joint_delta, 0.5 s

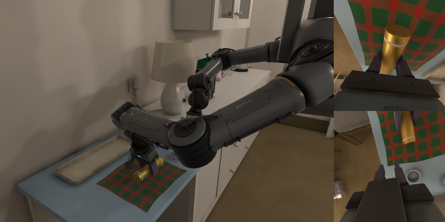R joints 76 24 -99 107 -50 -17 90, 413 53 104, 11 45 -88, 96 -28 -2, 30. L joints 56 32 -63 71 -81 -10 15, 522 168 47, -8 -33 -94, 97 -24 0, 40. Torso joints 514. Base. Camera 188 866 603, 33 -87 -37, -93 -36 1

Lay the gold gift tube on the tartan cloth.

R553258449258278604558500 L501498499493500504499494 B500500500
